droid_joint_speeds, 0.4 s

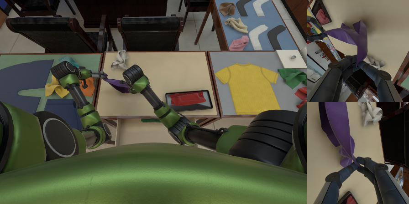R joints -44 14 100 5 -109 54, 500 107 933, 63 0 -77, 76 -18 62, 0, tips 0 -5 146, 12 5 148, -12 3 147. L joints 30 8 107 15 -91 -114, 542 331 952, 36 -67 -65, 28 74 -61, 0, tips 0 6 146, 12 -4 148, -12 -1 147. Torso joints 659. Base. Head 0 69. Camera 89 2 1638, 36 0 -93, 0 -100 0

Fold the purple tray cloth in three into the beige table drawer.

[-0.01, -0.14, 0.41, -0.29, 0.02, -0.17, 1.00, 0.000, 0.000, 0.000, 0.000, 0.000, 0.000, 0.000, 0.000, 0.000, -0.10, -0.10, 0.39, -0.11, -0.29, 0.86, 1.00, 0.000, 0.000, 0.000, 0.000, 0.000, 0.000, 0.000, 0.000, 0.000, 0.000, 0.000, 0.000, 0.000, 0.00, 0.00]
